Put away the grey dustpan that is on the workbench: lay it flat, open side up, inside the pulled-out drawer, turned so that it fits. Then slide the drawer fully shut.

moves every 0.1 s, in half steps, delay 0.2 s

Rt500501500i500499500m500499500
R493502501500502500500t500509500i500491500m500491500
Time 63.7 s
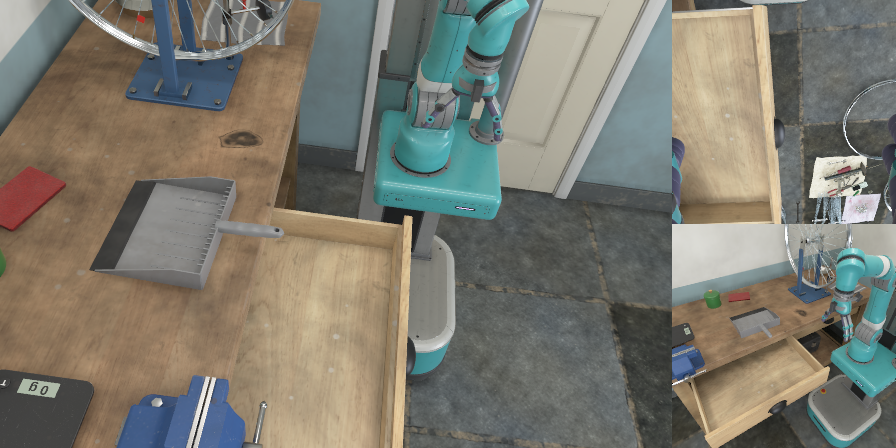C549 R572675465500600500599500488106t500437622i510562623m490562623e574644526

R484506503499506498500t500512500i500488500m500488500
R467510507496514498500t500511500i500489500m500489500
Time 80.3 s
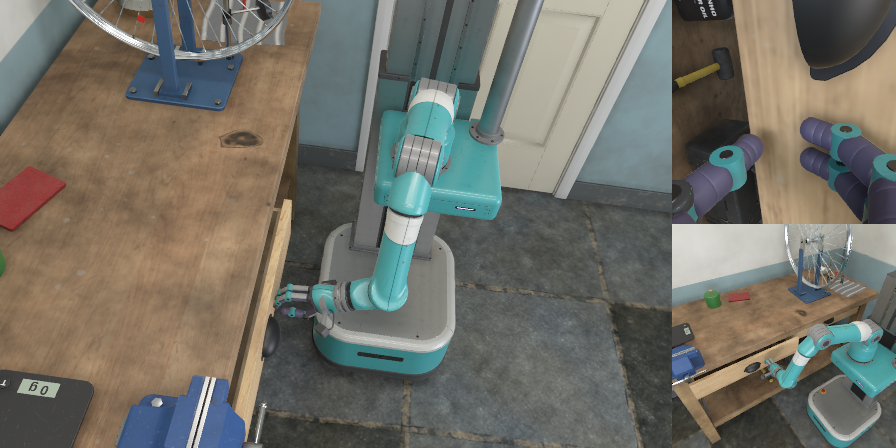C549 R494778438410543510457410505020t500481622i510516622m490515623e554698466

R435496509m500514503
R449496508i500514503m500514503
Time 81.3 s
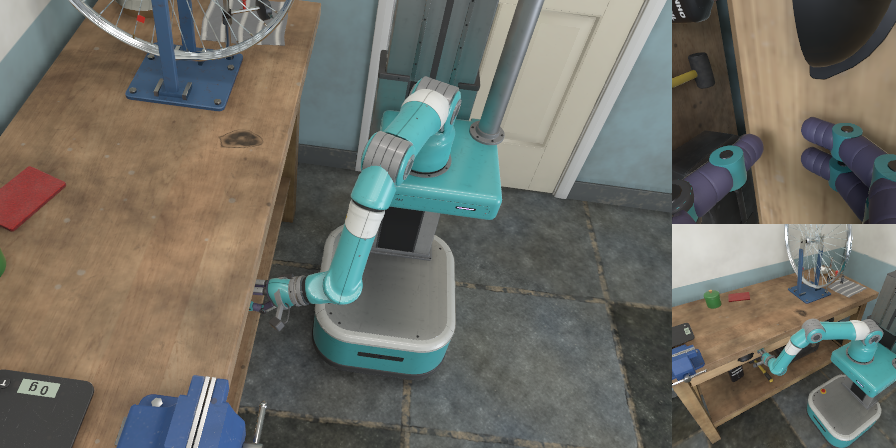C549 R474778440410543510458410505020t500481622i510516623m490516623e542701470

R496500501t500488500i500532500m500533500
R510498500t500484500i500539498m500541498
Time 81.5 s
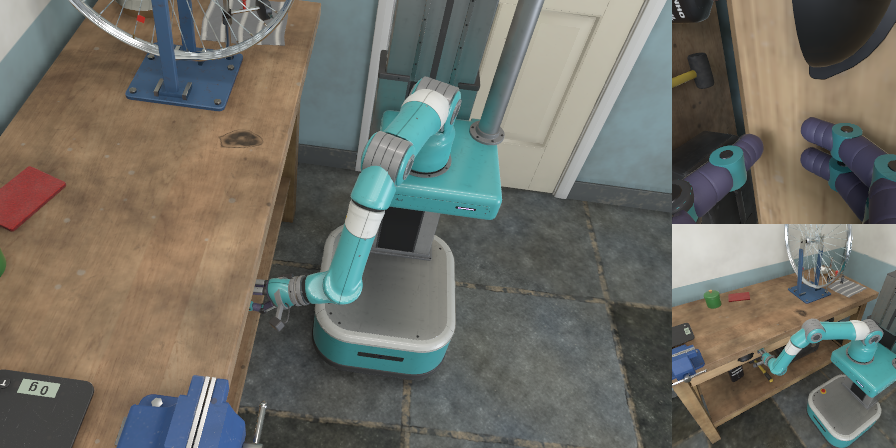C549 R474778440410543510458410505020t500481622i510516622m490516622e542701470

R536492497i500539497m500540496
R561488492i500532496m500533495
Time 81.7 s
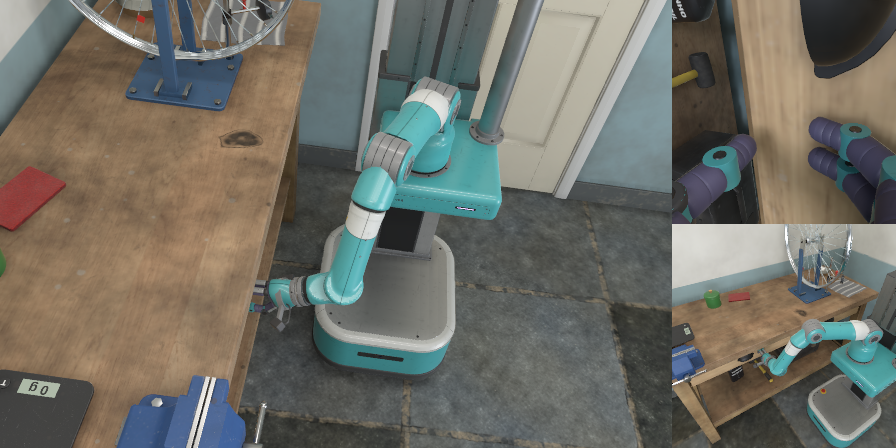C549 R475778440410543510458410505035t500475622i510524623m490524623e543702470

R584484489i500504499m500506498
R598478487i500484502m500485502
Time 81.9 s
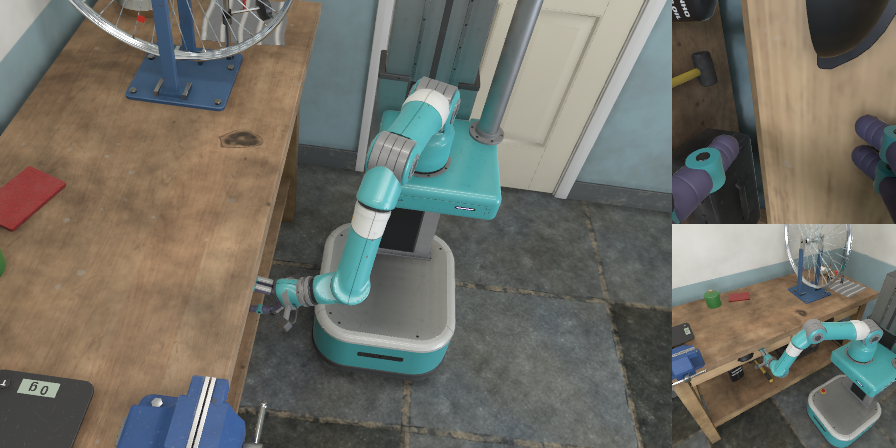C549 R480778440410543510458410505070t500466622i510550622m490551622e545700469

R592474490i500479503m500479503
R578474491m500483502
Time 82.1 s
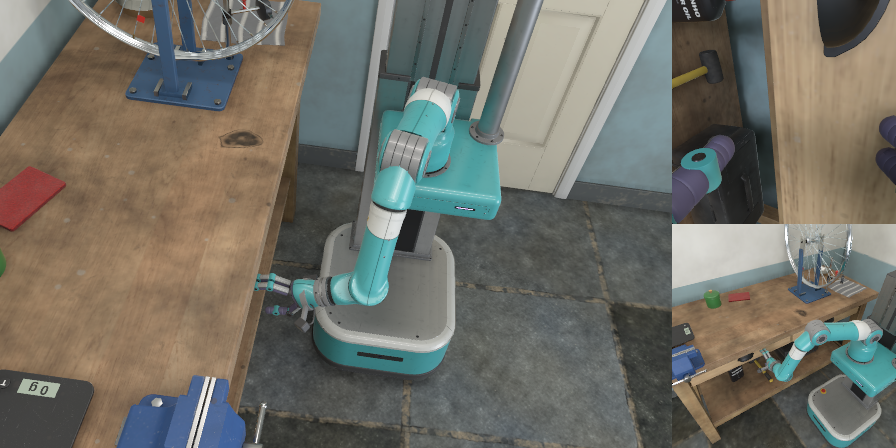C549 R489776438410543510458410505076t500465622i510554621m490555620e550697468

R556480493i500492500
R535486495i500496500m500495501
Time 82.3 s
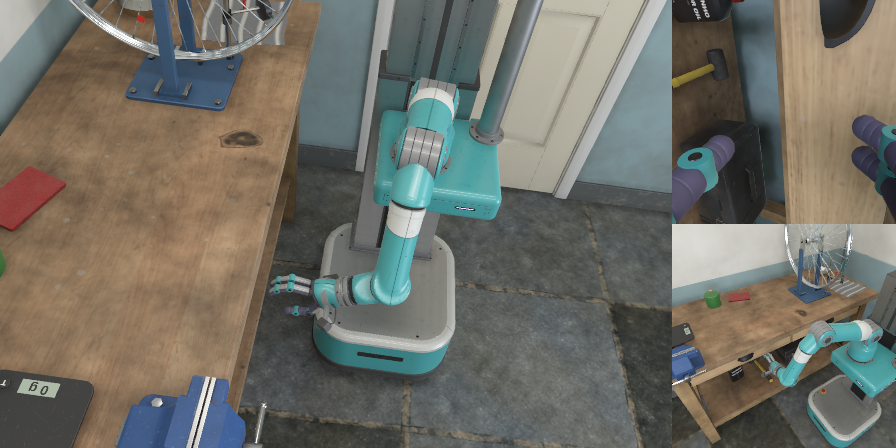C549 R499773437410543510458410505062t500465622i510541623m490542622e557694467

R514494499
hold
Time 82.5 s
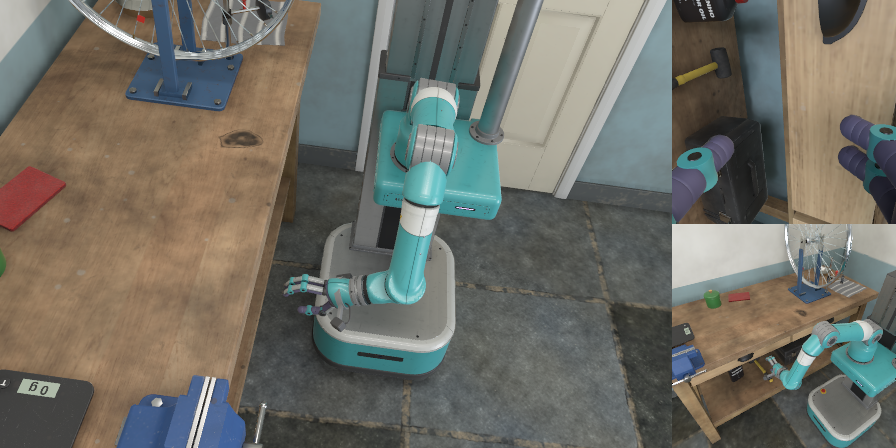C549 R505771437410543510457410505057t500465622i510536623m490536623e561692467

hold
hold
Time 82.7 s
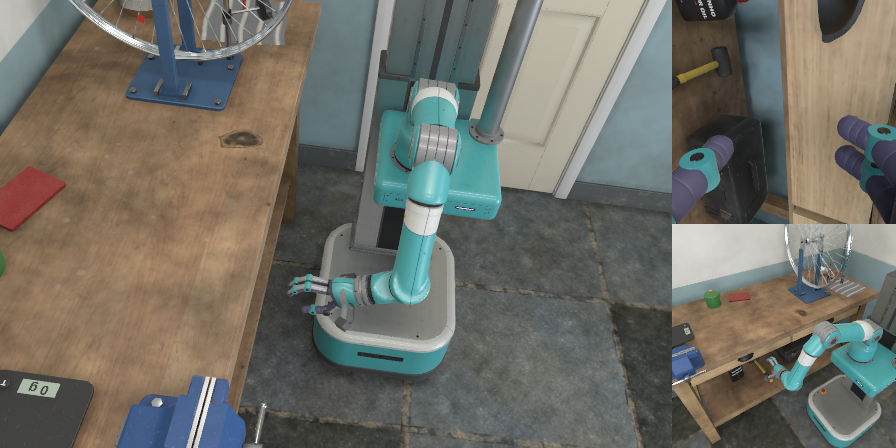C549 R506771436410543510457410505056t500465622i510535623m490535623e563691467

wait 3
R498498501
hold
hold
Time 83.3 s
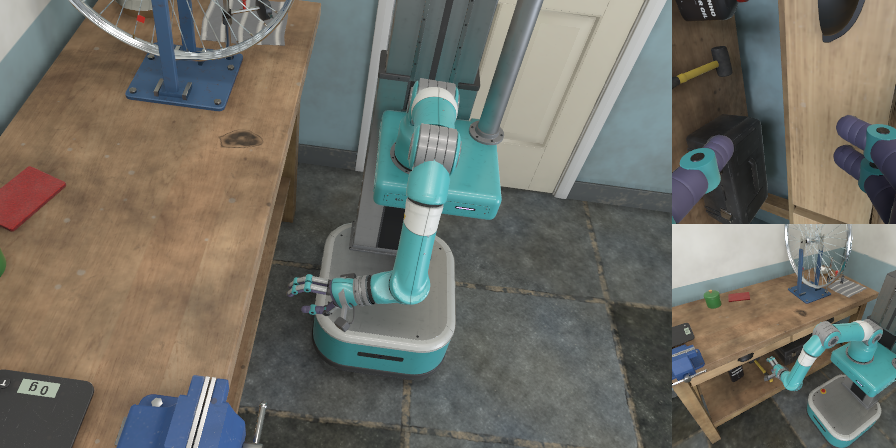C549 R506771436410543510457410505056t500465622i510535623m490535623e563691467

hold
hold
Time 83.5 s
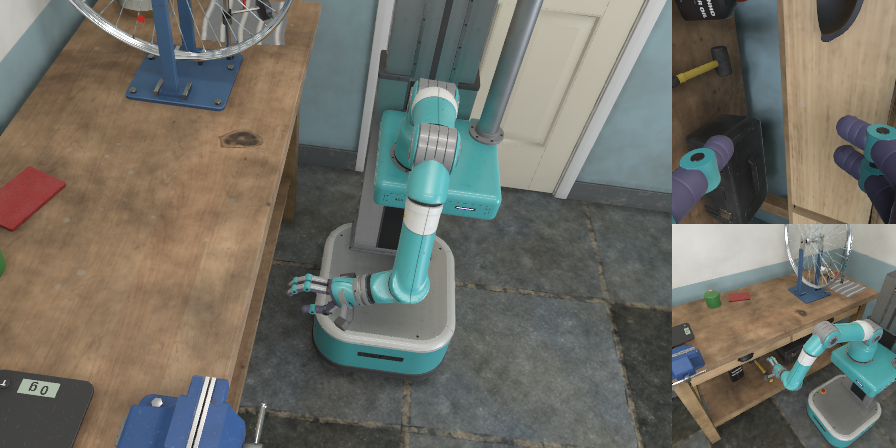C549 R505770437410543510457410505056t500465622i510535623m490535623e563691467

hold
hold
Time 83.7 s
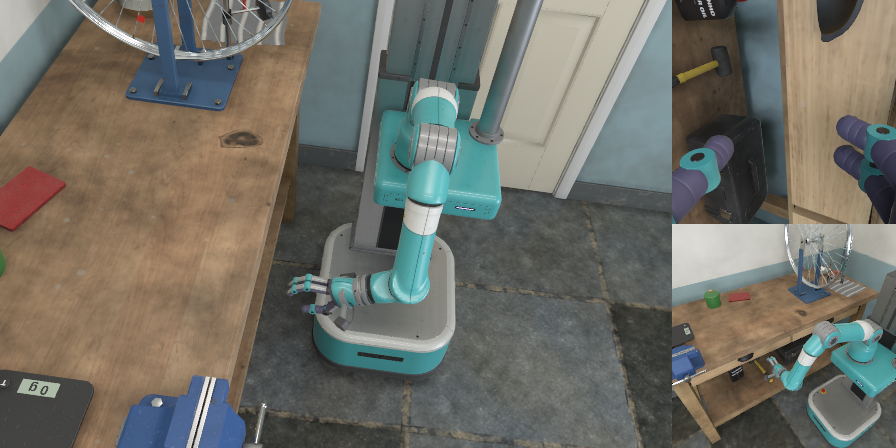C549 R505770437410543510457410505056t500465622i510535623m490535623e563691467

hold
hold
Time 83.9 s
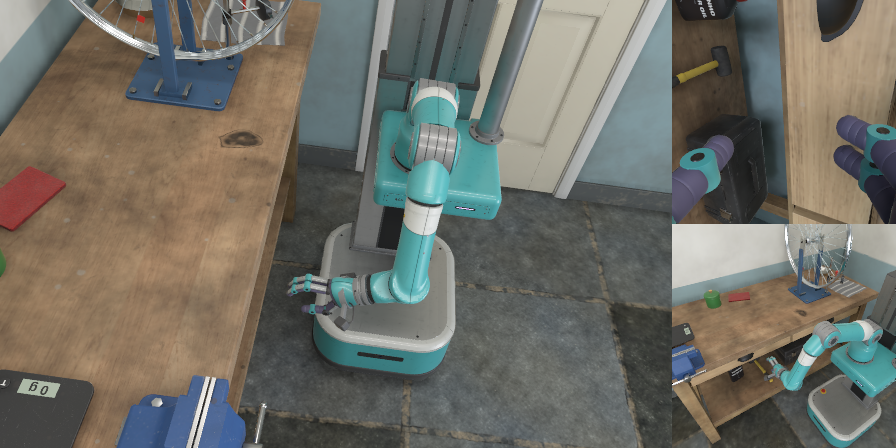C549 R505770437410543510457410505056t500465622i510535623m490535623e563691467

hold
hold
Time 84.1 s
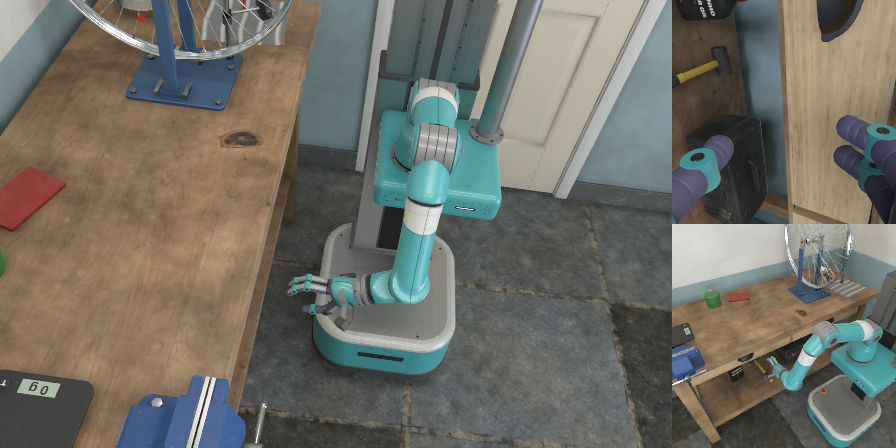C549 R505770437410543510457410505056t500465622i510535623m490535623e563691467

done
